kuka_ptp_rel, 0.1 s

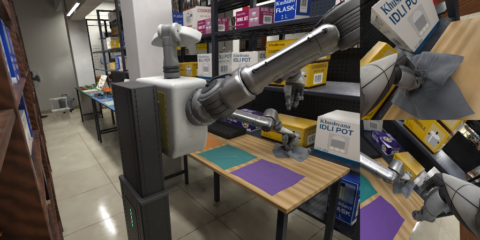R joints 125 79 -119 138 67 -49 79, 556 -192 340, 0 0 -100, 97 25 0, 49, tips 13 18 134, 26 84 135, 7 83 135, -11 43 72. L joints 67 17 -76 62 46 -46 44, 783 -53 17, 0 0 -100, -88 47 0, 0, tips 19 -54 132, 28 -57 137, 5 -42 130, -11 -51 132. Torso joints 729. Base. Camera -399 -779 597, 50 82 -28, 84 -54 -6

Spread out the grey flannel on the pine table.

R: GRIP(49.5)
L: PTP_REL {A1 0.11, A2 0.31, A3 0.15, A4 0.58, A5 0.01, A6 -0.37, A7 0.11}
L: GRIP(0.3)
